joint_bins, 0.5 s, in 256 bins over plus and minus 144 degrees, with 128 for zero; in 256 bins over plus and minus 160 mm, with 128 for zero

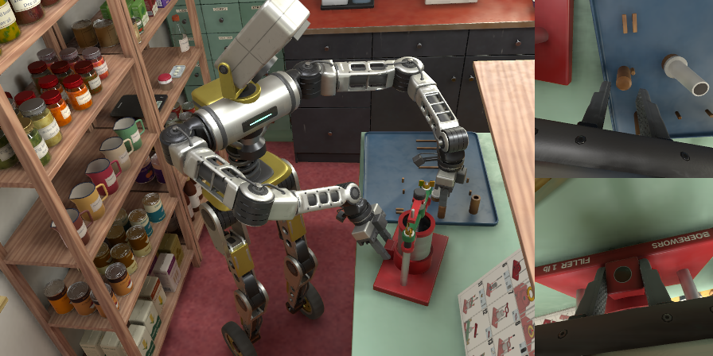R joints 86 -2 -114 85 -130 54 -99, 484 120 919, 51 26 -82, -45 89 0, 39. L joints 83 59 -93 86 -93 81 -127, 483 351 963, 0 0 -100, -44 90 0, 33. Torso joints 482. Base. Camera 1108 -613 2031, -65 39 -65, 60 79 -11

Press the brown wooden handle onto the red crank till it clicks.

128 128 128 128 128 128 128 63 127 127 125 127 128 124 129 76 126 128 128 128
